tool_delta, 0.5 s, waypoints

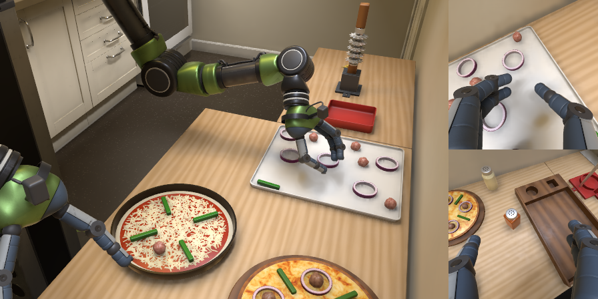R -181 412 308, 44 74 -51, -68 -10 -73, 126, tips 0 -75 146, 12 74 147, -12 74 147. L 245 573 779, 57 73 -37, -73 24 -64, 34, tips 0 26 146, 12 -25 147, -12 -25 147. Base. Camera 1439, 0 57 82, 100 0 0

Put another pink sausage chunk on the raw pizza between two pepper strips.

R500500500 L487382548501501499499t500500500i500500500m500500500 B500500500
